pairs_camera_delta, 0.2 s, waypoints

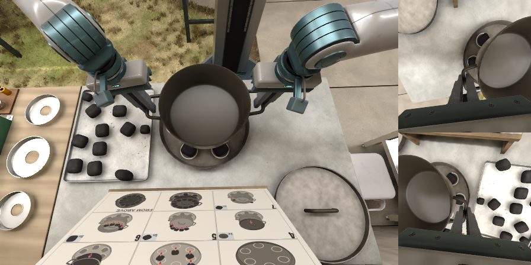R -144 -70 542, 21 33 92, -98 12 18, 10. L 175 -85 535, -4 22 97, -100 0 -4, 10. Camera 1426, -3 -34 -94

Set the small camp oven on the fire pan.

R: position x=-5 y=+8 z=+23 rotation rx=+0.6 ry=+0.2 rz=+1.3 grip=-9 | L: position x=-3 y=+11 z=+24 rotation rx=-0.3 ry=-0.3 rz=-0.4 grip=-10
